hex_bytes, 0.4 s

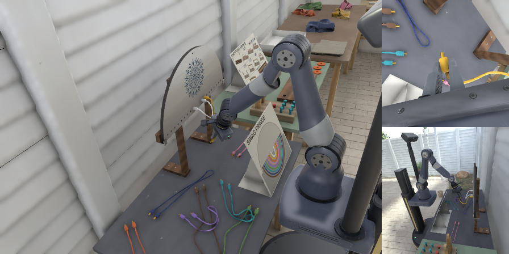R 26 818 1056, -27 89 36, -42 -44 79, 14. Base. Camera 1040, -6 57 82, 99 10 0

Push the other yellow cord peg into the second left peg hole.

8508DA6257FC8A2B9DFFF800800800
